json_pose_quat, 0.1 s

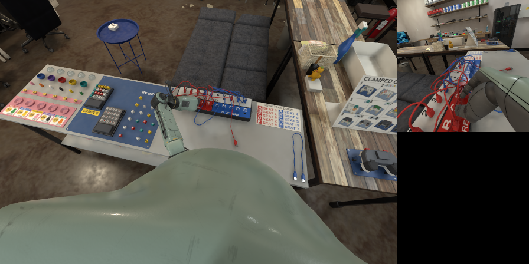R 694 185 77, 66 0 -75, 0 -100 0, 9, tips 19 36 149, 21 76 150, 8 53 81, -13 49 72. Base. Camera 92 14 847, 46 11 -88, 23 -97 0
{"arm": {"position": [0.694, 0.185, 0.077], "rotation": [0.001, -0.935, 0.002, -0.356], "gripper": 0.009, "thumb": [0.019, 0.036, 0.149], "index": [0.021, 0.076, 0.150], "middle": [0.008, 0.053, 0.081], "ring": [-0.013, 0.049, 0.072]}, "base": [0.000, 0.000, 0.000]}

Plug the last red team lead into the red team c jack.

{"arm": {"position": [0.694, 0.184, 0.082], "rotation": [-0.001, -0.934, 0.001, -0.358], "gripper": 0.008, "thumb": [0.019, 0.037, 0.149], "middle": [0.008, 0.053, 0.088], "ring": [-0.013, 0.048, 0.079]}}
